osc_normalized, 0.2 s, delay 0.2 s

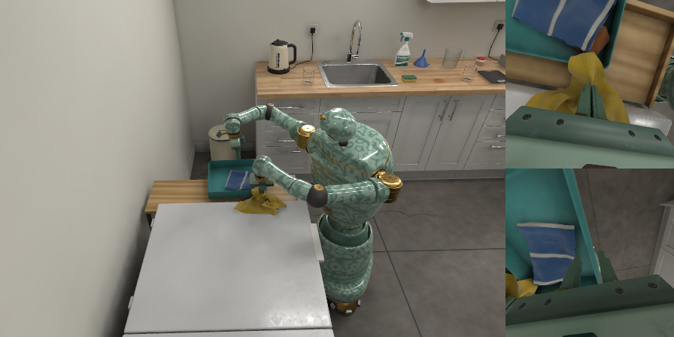R 375 -488 119, -10 7 -99, -56 -83 0, 31. L 433 -205 92, -16 -23 -96, -82 57 0, 2. Base. Camera 1216 827 1238, -46 -64 -61, -81 59 -1

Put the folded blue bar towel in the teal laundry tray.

[0.002, 0.001, -0.106, 0.000, 0.000, 0.000, 0.44, 0.000, 0.000, 0.000, 0.000, 0.000, 0.000, 0.92, 0.000, 0.000, 0.000]
